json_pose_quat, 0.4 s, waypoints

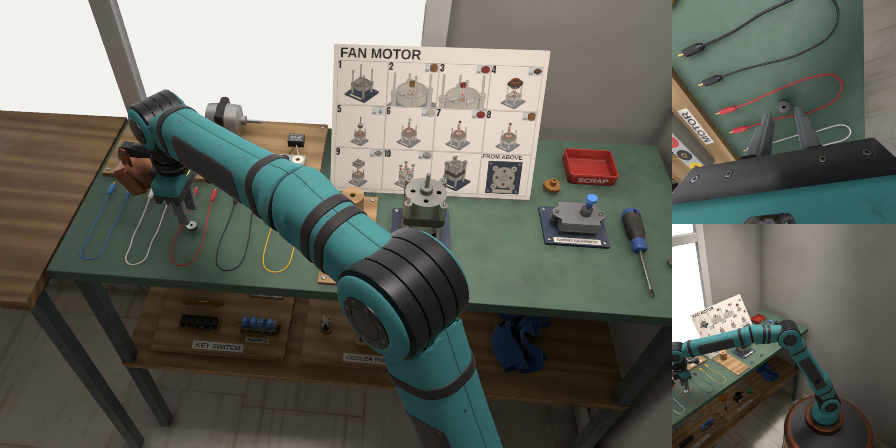R 318 793 53, 0 0 -100, -95 -31 0, 30. Camera -212 151 882, 58 33 -75, 49 -87 -1
{"arm": {"position": [0.318, 0.793, 0.053], "rotation": [0.001, 0.809, -0.588, -0.001], "gripper": 0.030}}

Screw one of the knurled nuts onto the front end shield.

{"arm": {"position": [0.319, 0.793, 0.017]}}
